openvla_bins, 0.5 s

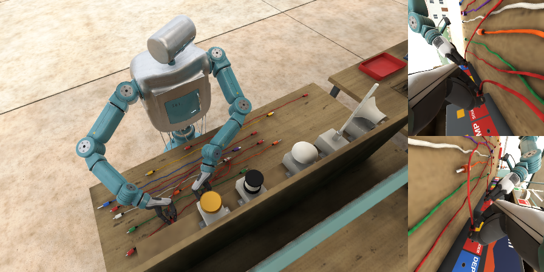R -139 364 910, 42 90 10, 87 -43 23, 2, tips 15 36 124, 16 60 125, 6 45 62. L 12 292 948, 39 91 12, 89 -40 21, 4, tips 16 -32 124, 16 -58 125, 7 -45 63. Base. Camera 995, -7 -58 -81

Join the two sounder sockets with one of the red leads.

138 144 115 127 129 130 0 128 128 128 128 128 128 128 128 128 139 143 116 126 126 123 1 128 128 128 128 128 128 128 128 128 128 128 128
